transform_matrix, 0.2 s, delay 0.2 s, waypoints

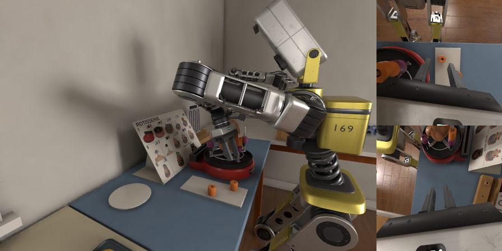R 396 -331 290, -18 46 -87, 93 37 0, 20. L 255 122 145, -38 6 -92, 17 98 -1, 43. Base. Camera 63 768 435, 51 -83 -24, -86 -51 -3
right matrix: -0.319 0.930 -0.181 0.396 0.811 0.367 0.456 -0.331 0.491 -0.001 -0.871 0.290; gripper: 0.020
left matrix: -0.907 0.173 -0.383 0.255 0.162 0.985 0.062 0.122 0.388 -0.006 -0.922 0.145; gripper: 0.043
base: 0.000 0.000 0.000

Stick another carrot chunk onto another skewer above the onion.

right matrix: -0.324 0.928 -0.183 0.396 0.806 0.372 0.461 -0.331 0.496 0.001 -0.868 0.290
left matrix: -0.904 0.159 -0.396 0.243 0.148 0.987 0.059 0.140 0.401 -0.005 -0.916 0.084
